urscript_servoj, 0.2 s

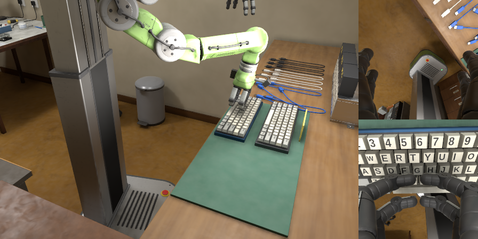R joints -31 10 30 51 144 119 -85, 455 57 847, -12 3 -99, -24 -97 0, 5, tips 18 -10 130, 18 11 130, -18 9 130, -18 -10 130. L joints 39 -5 93 30 106 163 -168, 424 476 1116, 0 0 -100, 56 -83 0, 126, tips 18 74 147, 18 -74 147, -18 -74 147, -18 74 147. Torso joints 807. Base. Camera 429 -938 1378, -17 84 -52, 98 20 0
servoj([-0.5480, 0.1797, 0.5276, 0.8951, 2.5215, 2.0839, -1.4847]) # right
rq_move(246) # right
set_thumb([0.018, -0.010, 0.130]) # right
set_index([0.018, 0.011, 0.130]) # right
set_middle([-0.018, 0.009, 0.130]) # right
set_ring([-0.018, -0.010, 0.130]) # right
servoj([0.6820, -0.0952, 1.6307, 0.5276, 1.8554, 2.8531, -2.9398]) # left
rq_move(0) # left
set_thumb([0.018, 0.074, 0.147]) # left
set_index([0.018, -0.074, 0.147]) # left
set_middle([-0.018, -0.074, 0.147]) # left
set_ring([-0.018, 0.074, 0.147]) # left
set_torso([0.807])
set_base([0.000, 0.000, 0.0000])

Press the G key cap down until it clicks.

servoj([-0.5410, 0.1863, 0.5228, 0.8873, 2.5315, 2.0871, -1.4890]) # right
rq_move(251) # right
set_thumb([0.018, -0.009, 0.130]) # right
set_index([0.018, 0.007, 0.129]) # right
set_middle([-0.018, 0.005, 0.129]) # right
set_ring([-0.018, -0.006, 0.129]) # right
